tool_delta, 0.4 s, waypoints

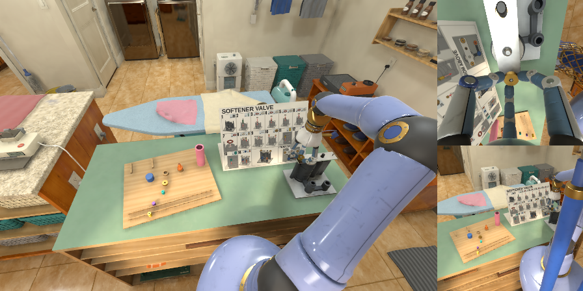R 335 588 508, 0 100 -1, -49 -1 -87, 22, tips 0 -19 144, 19 13 145, -14 6 144. Base. Camera 750, 0 72 69, 100 0 0

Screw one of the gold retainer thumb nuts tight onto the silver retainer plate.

R503500499501500500498t500500501i498497499m501502500
